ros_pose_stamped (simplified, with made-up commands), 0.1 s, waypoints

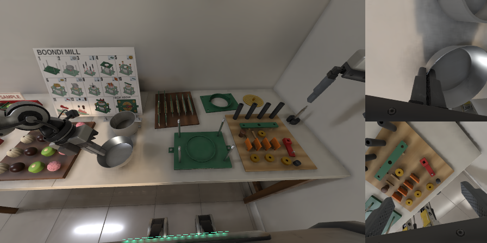R 340 -438 1081, 0 0 -100, -58 -82 0, 110. L 339 278 893, 1 -32 -95, 1 -95 32, 3. Base. Camera 118 -4 1297, 66 -4 -75, -6 -100 0
right_pose: {position: {x: 0.3403, y: -0.4379, z: 1.0808}, orientation: {x: -0.953, y: 0.302, z: 0.000, w: 0.000}}
right_gripper: {position: 0.1100}
left_pose: {position: {x: 0.3391, y: 0.2785, z: 0.8930}, orientation: {x: 0.986, y: 0.007, z: 0.002, w: 0.164}}
left_gripper: {position: 0.0028}
base: {forward: 0.0000, left: 0.0000, turn_left: 0.000}

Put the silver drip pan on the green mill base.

right_pose: {position: {x: 0.3400, y: -0.4382, z: 1.0809}, orientation: {x: -0.953, y: 0.302, z: 0.000, w: 0.003}}
left_pose: {position: {x: 0.3399, y: 0.2458, z: 0.9865}, orientation: {x: 0.987, y: 0.008, z: 0.003, w: 0.163}}
left_gripper: {position: 0.0005}
base: {forward: -0.0001, left: 0.0000, turn_left: 0.000}
